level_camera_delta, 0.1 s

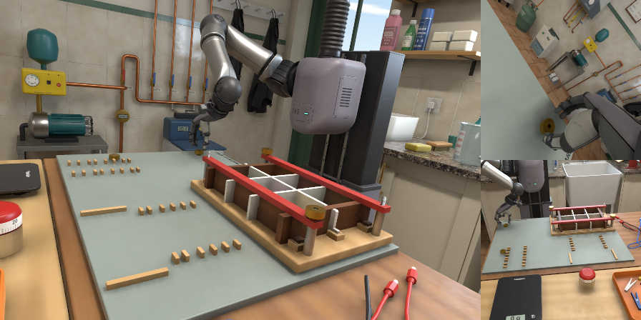R -100 217 961, 0 100 1, -68 -1 74, 35, tips 12 15 104, 20 63 105, 5 63 105, -8 34 56. Base. Camera 261, 3 25 97, 99 -12 0

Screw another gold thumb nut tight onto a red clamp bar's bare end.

R501515498499500499501t500500500i500500500m500500500r500500500 B500500500
